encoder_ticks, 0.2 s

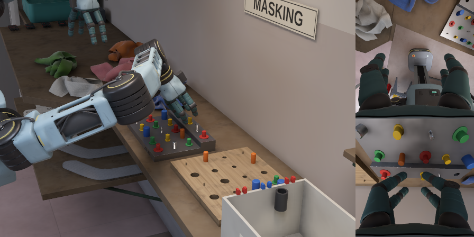R joints 120 42 -110 93 -95 77 157, 600 -224 81, 47 -14 -87, 29 96 0, 29, tips 19 -23 131, 19 22 131, -19 21 131, -19 -22 131. L joints 148 5 -134 51 -27 107 -59, 486 103 271, 0 0 -100, 0 -100 0, 112, tips 19 66 131, 19 -66 131, -19 -66 131, -19 66 131. Torso joints 473. Base. Camera -342 -1242 667, 61 68 -40, 75 -67 0
3415,2522,797,3106,966,2928,3836,29,19,-23,131,19,22,131,-19,21,131,-19,-22,131,3728,2105,521,2625,1740,3260,1380,112,19,66,131,19,-66,131,-19,-66,131,-19,66,131,473,0,0,2048

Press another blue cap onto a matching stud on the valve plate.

3448,2640,770,3150,966,2932,3774,28,19,-23,131,19,22,131,-19,22,131,-19,-22,131,3728,2105,521,2624,1740,3261,1380,112,19,66,131,19,-66,131,-19,-66,131,-19,66,131,473,0,0,2048
